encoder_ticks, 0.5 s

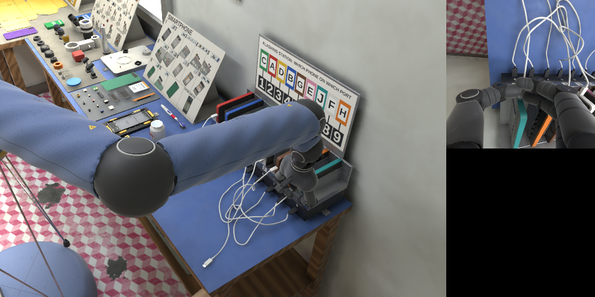R joints 99 73 -112 85 -61 13 12, 768 -670 110, 22 23 -95, -5 97 22, 0, tips 0 -11 158, 15 1 158, -15 15 163. Torso joints 703. Base. Camera 107 -1206 1001, 45 60 -66, 81 -59 1
3169,2879,776,3011,1353,2201,2186,0,0,-11,158,15,1,158,-15,15,163,703,0,0,2048

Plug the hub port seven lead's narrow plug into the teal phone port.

3167,2876,777,3006,1354,2202,2185,0,0,-3,153,15,-2,156,-15,2,155,703,0,0,2048
